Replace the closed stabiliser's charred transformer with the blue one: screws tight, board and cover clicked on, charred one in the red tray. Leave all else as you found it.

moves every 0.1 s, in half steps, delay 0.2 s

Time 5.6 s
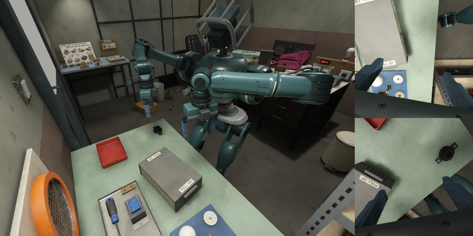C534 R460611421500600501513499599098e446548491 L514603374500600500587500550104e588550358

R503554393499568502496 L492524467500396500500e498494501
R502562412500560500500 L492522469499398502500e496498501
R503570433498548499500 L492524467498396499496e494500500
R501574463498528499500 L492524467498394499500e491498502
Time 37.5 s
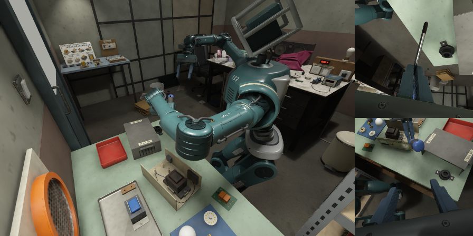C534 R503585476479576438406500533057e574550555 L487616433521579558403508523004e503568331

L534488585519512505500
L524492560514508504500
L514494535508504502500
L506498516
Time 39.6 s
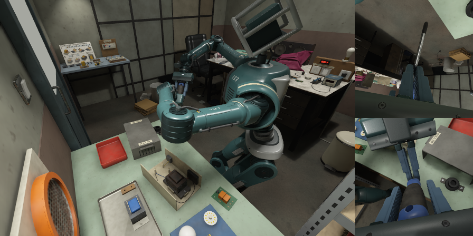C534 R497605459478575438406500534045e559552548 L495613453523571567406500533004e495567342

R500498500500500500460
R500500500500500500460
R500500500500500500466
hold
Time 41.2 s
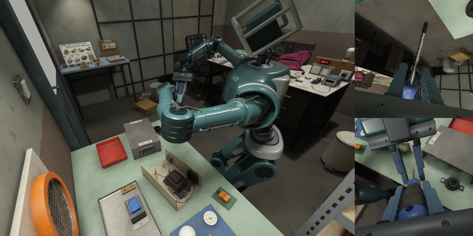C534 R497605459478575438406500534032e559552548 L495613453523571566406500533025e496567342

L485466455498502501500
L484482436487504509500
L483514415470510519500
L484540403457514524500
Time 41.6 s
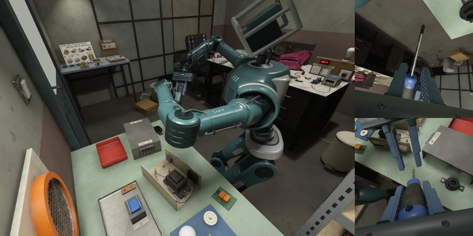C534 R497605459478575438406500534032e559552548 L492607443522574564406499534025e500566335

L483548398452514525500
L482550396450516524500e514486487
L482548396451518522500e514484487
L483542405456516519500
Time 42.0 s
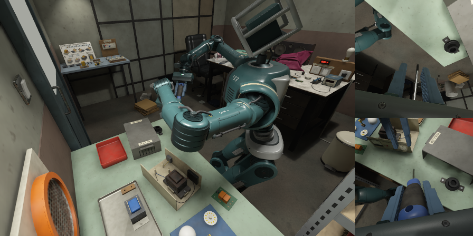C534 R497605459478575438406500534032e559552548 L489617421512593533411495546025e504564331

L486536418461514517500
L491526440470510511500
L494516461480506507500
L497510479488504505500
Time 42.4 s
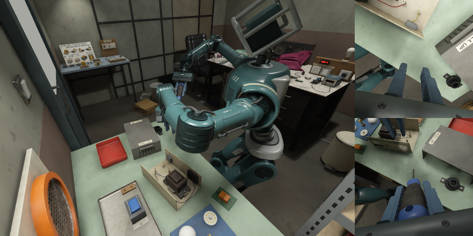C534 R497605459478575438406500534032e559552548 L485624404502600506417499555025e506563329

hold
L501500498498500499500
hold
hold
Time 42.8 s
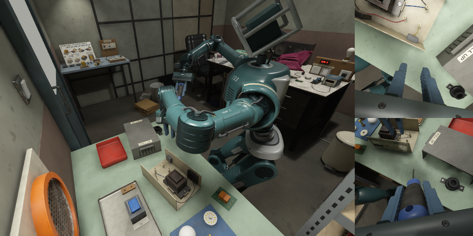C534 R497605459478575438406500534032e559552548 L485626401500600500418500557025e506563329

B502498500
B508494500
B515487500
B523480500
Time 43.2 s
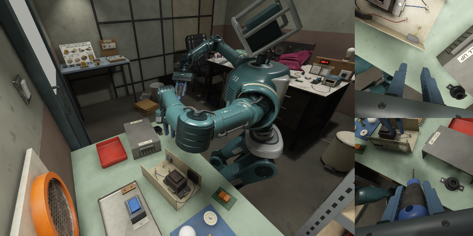C534 R497604460478576438406500534032e558552549 L485625402500600500417500556025e505563330

B530475499
B535470499
L498502501 B538468499
B540466500
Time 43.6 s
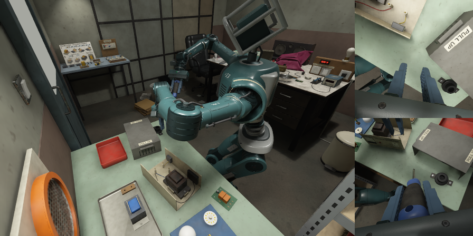C534 R488605474478576438406500534032e551552563 L476626417500600500418500557025e497563344

B540466499
B539467499
B535470499
B530475500
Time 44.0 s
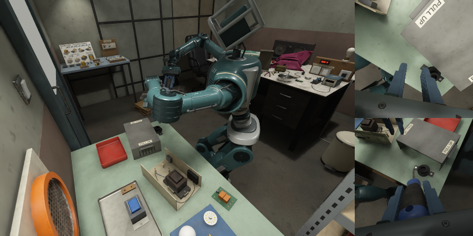C534 R477605494478575438406500534032e539552583 L465626437501600500418500557025e485563364

B523480500
B516486500
B509492500
B503498501
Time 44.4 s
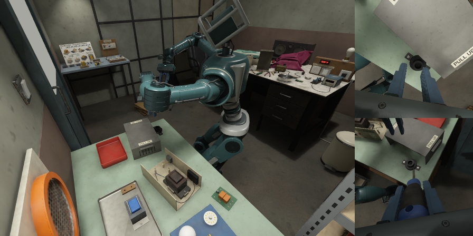C534 R470605507478575438406500534032e532552595 L457626449501600500418501557025e478563377

B500501506
B499501514
B500500522
B500499529
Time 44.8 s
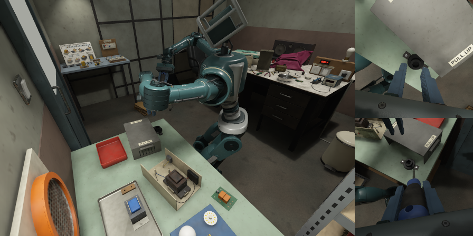C534 R469605505479575438405500532032e530552595 L458626447501600500417500555025e479563376

B500499536
B500500542
B500500549
B500500555
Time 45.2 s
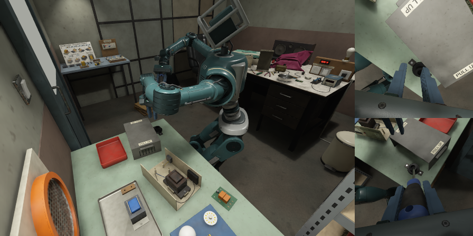C534 R467605495485575436402500522032e518552591 L461626437500600500411500546025e491563367

B500500560
B500500564
B500500569
B500500573
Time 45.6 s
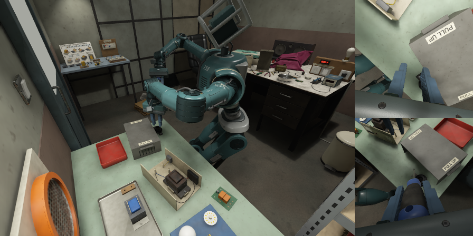C534 R465605477497575434400500504032e498552580 L470626419500600500404500530025e511563356

B500500576
B500500579
B500500582
B500500583
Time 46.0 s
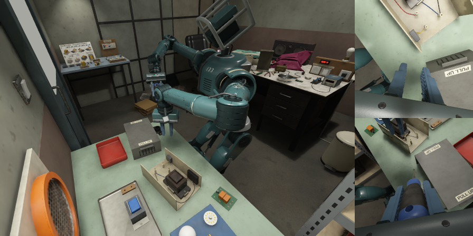C534 R468605454512575436402500481032e476552562 L486626398500600500400500507025e541563347

B500500583
B500500584
B500500583
B500500582
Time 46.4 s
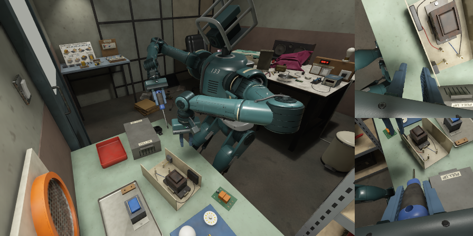C534 R477605430528575441410500457032e458552537 L509626381500600501402500482025e575563345

B500500579
B500500576
B500500575
B500500571
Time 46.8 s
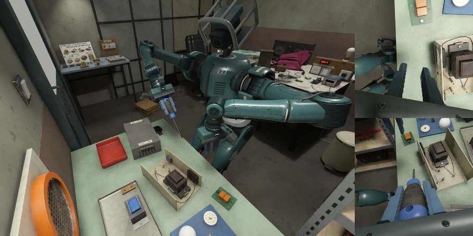C534 R491605410542575449423500437032e447552509 L534626370500600501409500458025e607563351

B500500566
B500500561
B500500555
B500500550
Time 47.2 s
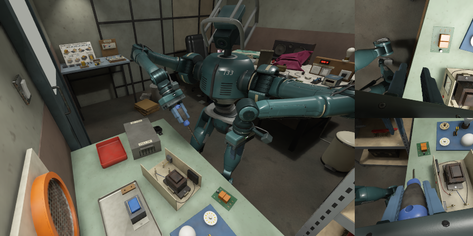C534 R506605397551576459437500422032e443552484 L556626366500600501420500441025e632563362

B500500545
B500500538
B500500531
B500500524
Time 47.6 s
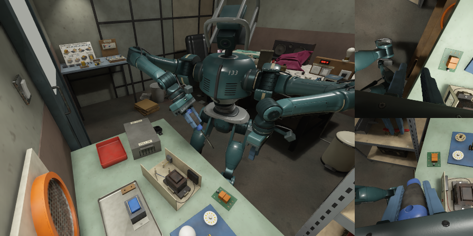C534 R518605389556576466448500414032e443552468 L572626366500600501428500430025e647563372

B500500516
B500500509
hold
hold
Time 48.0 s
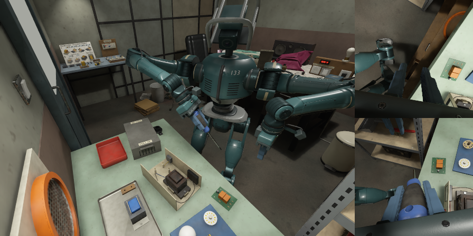C534 R523605387558576469453500412032e443552461 L578626367500600501432500426025e652563377

hold
R493502488502500507500
R485504471506498516500
R472506447511494528500
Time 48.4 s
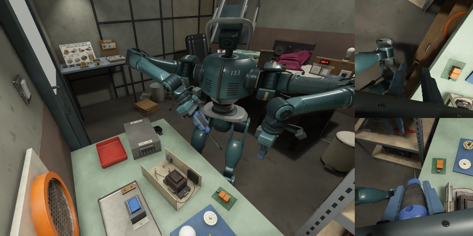C534 R522605386557577470453500412032e444551460 L578626367500600500432500426025e652563377

R459506427515494537500
R451508417518494544500
R448508412519492546500
R450506415519492544500
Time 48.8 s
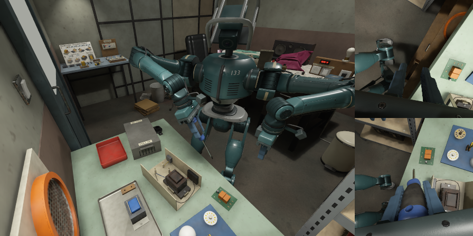C534 R513606372536591481458498409032e456547446 L578626367500600500432500426025e652563377

R454506422518494542500
R461520436516494535500
R469540451514494526500
R479556468508496517500
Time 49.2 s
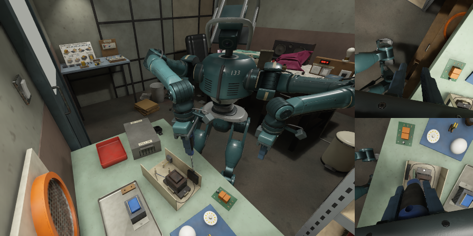C534 R504608355508600497463500407032e477550429 L578626367500600500432500426025e652563377

R491564485
R497554497
R498536499
R500520500
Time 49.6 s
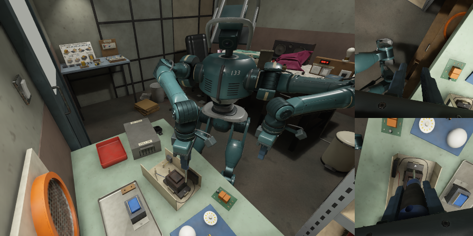C534 R501620351500600500465500406032e482557423 L578626367500600500432500426025e652563377

hold
hold
hold
hold
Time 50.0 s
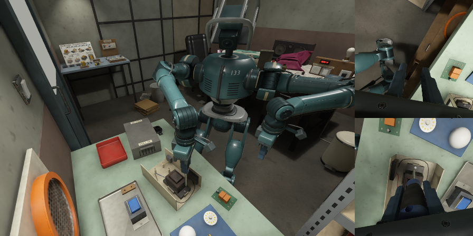C534 R501623351500600500465500406032e482559423 L578626367500600500432500426025e652563377

R494510498
R493522496499500502500
R495526497
R499522498
R498518499
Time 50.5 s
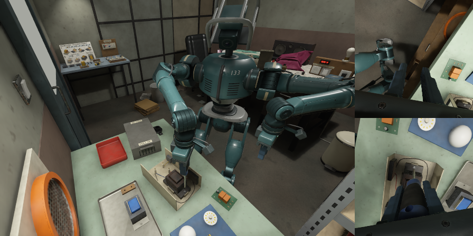C534 R500627350500600500465500406032e482561422 L578626367500600501432500426025e652563377

R500514500498492499500
R499510502500452500500
R499508502499410502500
R498508501499388502500
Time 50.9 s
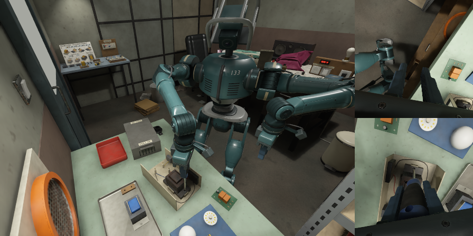C534 R500629350500600500480500402032e481562422 L578626367500600500432500426025e652563377

R498508501498382501500
R498508501498384501500
R498508501498382501500
R496508501498382501500
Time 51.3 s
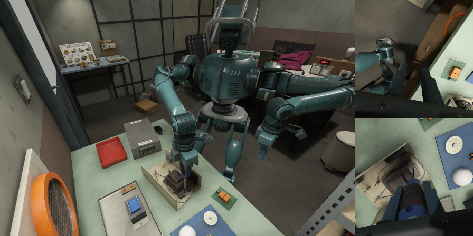C534 R500629351500600500560500420032e479564423 L578626367500600500432500426025e652563377

R496506499498382499500
R496506499498382499500e496506501
R498506499498382501500
R498506499498382501500
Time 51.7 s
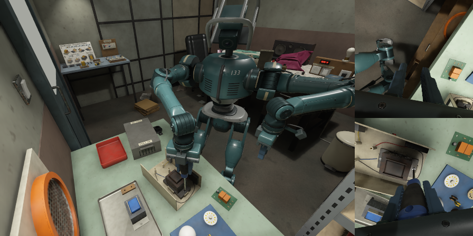C534 R499629351501600500600499495032e478566423 L578626367500600500432500426025e652563377

R499506498498384499500
R499506498498382499500
R499506498498382499500
R499506498498382499500
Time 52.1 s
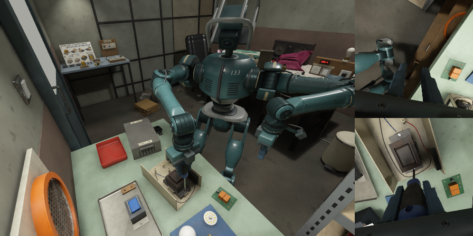C534 R499629351500600500568500574032e478568423 L578626367500600500432500426025e652563377

R499506498498380499500
R501506498500382500500
R501506498500382500500
R501506498500382500500
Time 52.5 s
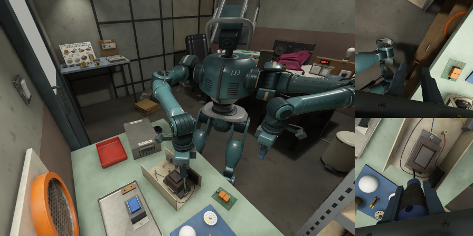C534 R499629351500600500487500599032e477570423 L578626367500600500432500426025e652563377

R501506498500380500500
R502506499500384500500
R502506501500390500500
R502506501500430500500
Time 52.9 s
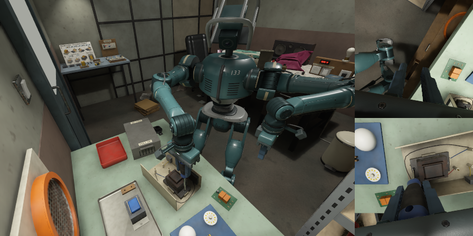C534 R499629350500600500416500554032e478571422 L578626367500600500432500426025e652563377

R500506500502476501500
hold
hold
R499498502
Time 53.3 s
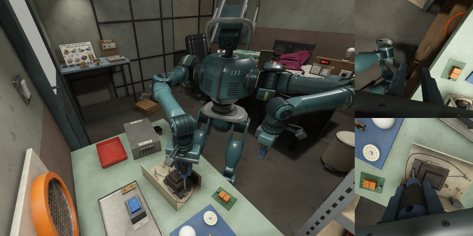C534 R499629350500600500403500525032e478572422 L578626367500600500432500426025e652563377

R499490502502508501500e504486501
R499488502502548501500
R499492504502592501500
R499500502500614500500
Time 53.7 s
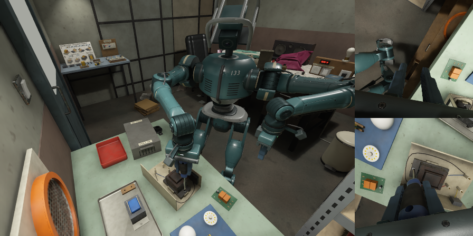C534 R499628350500600500408500539032e478570422 L578626367500600501432500426025e652563377

R498500501500618500500
R499498502501618498500
R501498502501618498500
R501500502502618501500
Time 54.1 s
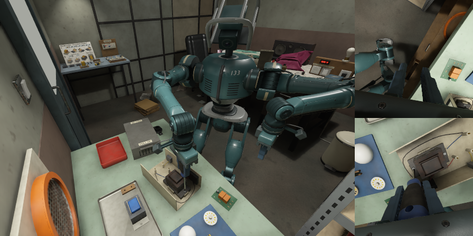C534 R499628351500600500469500595032e478569423 L578626367500600500432500426025e652563377

R501500502502618501500
R501500502500618500500
R501500502501618498500
R502500501501618498500e502486501
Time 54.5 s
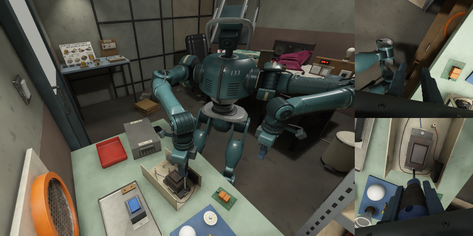C534 R499628351500600500554500584032e477567423 L578626367500600501432500426025e652563377

R502500501502616501500
R504498499502616501500
R502500499500618500500
R502500499500616500500
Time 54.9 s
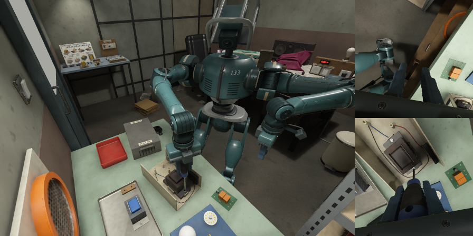C534 R499628351500600500599500512032e478565423 L578626367500600501432500426025e652563377

R502498501502618499500
R502498499502618499500
R501500498500618500500
R501500498500616500500
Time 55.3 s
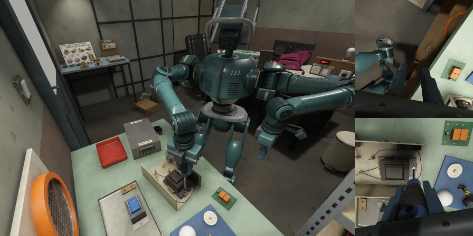C534 R500628351500600500573500432032e479564423 L578626367500600501432500426025e652563377

R501500498502618499500
R499500498502618499500e515486498
R499498498502608501500
R499498498500568500500
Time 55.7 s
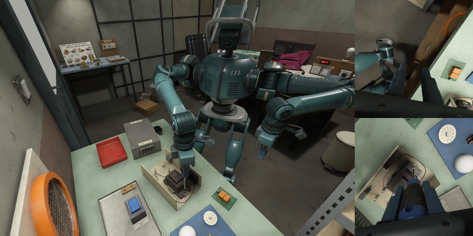C534 R500628351500600500495500400032e481562423 L578626367500600501432500426025e652563377

R500500500500524500500
R500500500500504500500
hold
R502500501
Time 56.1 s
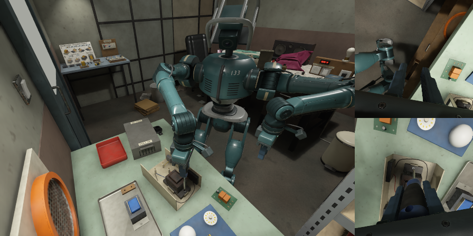C534 R499628350500600500464500407032e482560422 L578626367500600500432500426025e652563377

R501508502
R499514502500492500500
R499512502500450500500
R499506502499408502500
R499506502499386502500
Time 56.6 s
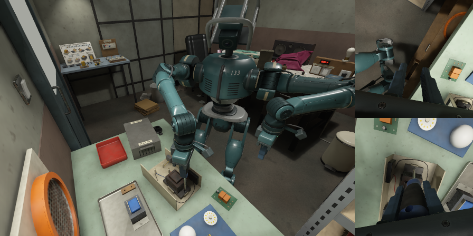C534 R500629351500600499471500404032e481561422 L578626367500600500432500426025e652563377

R498506501500384500500
R498506501500380500500
R498506501498380501500
R498506501498382501500
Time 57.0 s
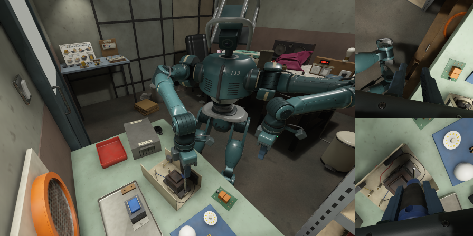C534 R500629351500600500551500414032e480564423 L578626367500600500432500426025e652563377

R496506501498382499500
R496506501498382499500
R498506499498380499500
R498506499498382501500
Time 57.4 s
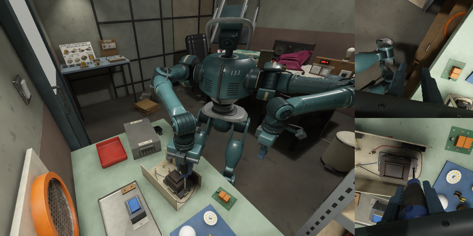C534 R499629351500600500599500484032e478566423 L578626367500600500432500426025e652563377

R498506499498382501500
R499506498500382500500
R499506498500380500500
R499506498498382499500e498504501
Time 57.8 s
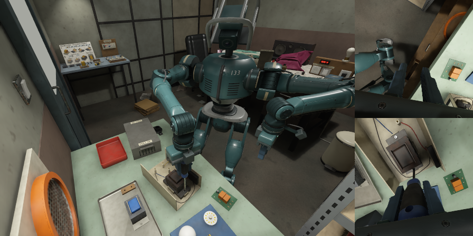C534 R499629351500600500576500566032e477568423 L578626367500600500432500426025e652563377

R499506498498382499500
R501506498500380500500
R501506498500380500500
R501506498500382500500
